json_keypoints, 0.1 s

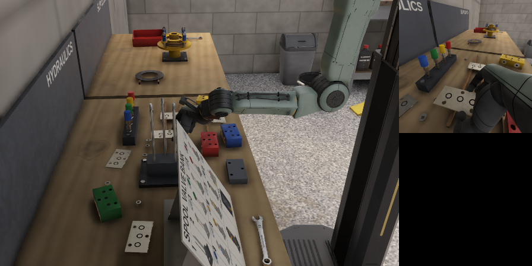R 601 -49 47, 55 5 -83, 9 -100 -1, 30, tips 21 22 133, 21 90 134, 8 53 77, -13 51 68. Base. Camera 508 1113 733, 0 -87 -50, -100 0 1
{"arm": {"points": [534.4, -55.1, 147.2, 598.4, -23.6, 47.4, 602.8, -73.7, 47.1], "thumb": [21.0, 22.2, 133.0], "index": [21.3, 90.1, 133.8], "middle": [8.1, 53.2, 76.6], "ring": [-13.4, 50.6, 68.3]}, "base": [0.0, 0.0, 0.000]}

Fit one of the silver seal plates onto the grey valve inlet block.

{"arm": {"points": [534.4, -55.1, 155.1, 599.1, -31.1, 55.3, 602.2, -66.2, 55.1], "thumb": [23.5, 48.6, 124.7], "index": [25.4, 65.3, 124.2], "middle": [8.1, 53.9, 75.9], "ring": [-13.4, 50.5, 68.2]}}
